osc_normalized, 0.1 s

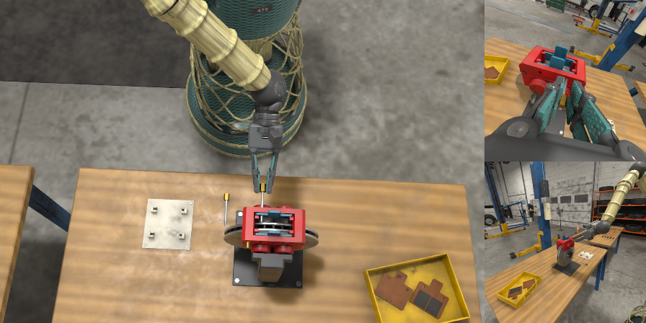R 739 -133 307, 82 -24 -51, -28 -96 0, 16. Base. Camera 1100 -262 1435, -35 8 -93, 23 97 -1

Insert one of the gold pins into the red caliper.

[0.000, 0.000, 0.000, 0.000, 0.000, 0.000, 0.50, 0.000, 0.000, 0.000]
